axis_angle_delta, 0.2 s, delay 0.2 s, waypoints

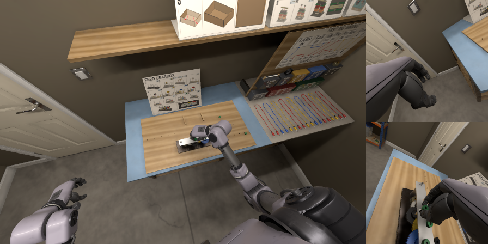R 412 -237 134, 4 2 -100, 70 71 4, 7, tips 15 36 124, 22 60 125, 5 55 125, -12 43 56, -28 40 50. L 441 390 207, 0 0 -100, -100 0 0, 44, tips 15 -18 124, 23 -76 126, 5 -76 125, -13 -76 122, -34 -77 109. Base. Head -29 62. Camera 216 -31 871, 41 -23 -88, -49 -87 0

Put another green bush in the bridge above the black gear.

right position: 0.0 0.0 -0.2; rotation: -0.90 0.44 -0.01 0.5; gripper: 0.0; thumb: 0.1 1.1 -0.4; index: 0.0 -0.6 -0.2; middle: 0.0 -0.6 -0.3; ring: 0.0 0.0 0.0; little: 0.0 -0.1 0.0
left position: 0.0 0.0 0.0; rotation: 0.98 0.19 0.10 0.1; gripper: 4.4; thumb: 0.0 0.1 0.0; index: 0.0 0.0 0.0; ring: 0.0 0.0 0.0; little: 0.0 -0.1 0.0
base: 0.0 0.1 0.0
head: 0.1 -0.1
